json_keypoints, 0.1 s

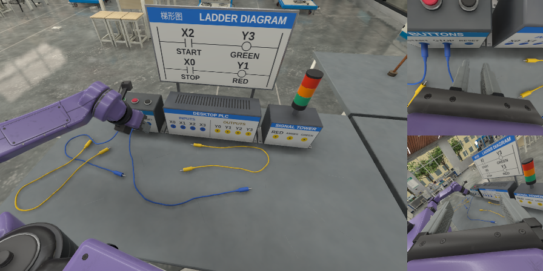R 341 -272 1169, 42 91 -7, 84 -42 -34, 94. L 468 374 898, 47 1 -88, 2 -100 0, 26. Base. Head 20 48. Camera 124 26 1352, 63 22 -75, 33 -94 0
{"right": {"points": [290.9, -380.4, 1177.1, 293.0, -248.0, 1188.0, 389.3, -295.5, 1149.5]}, "left": {"points": [411.8, 372.6, 1004.1, 468.8, 350.9, 898.2, 468.1, 396.8, 898.3]}, "base": [0.0, 0.0, 0.000], "head": [0.341, 0.845]}

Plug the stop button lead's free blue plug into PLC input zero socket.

{"right": {"points": [290.9, -380.2, 1177.0, 293.1, -247.8, 1187.9, 389.3, -295.3, 1149.4]}, "left": {"points": [400.1, 310.5, 1003.0, 451.6, 277.8, 897.1, 460.0, 322.9, 897.2]}}
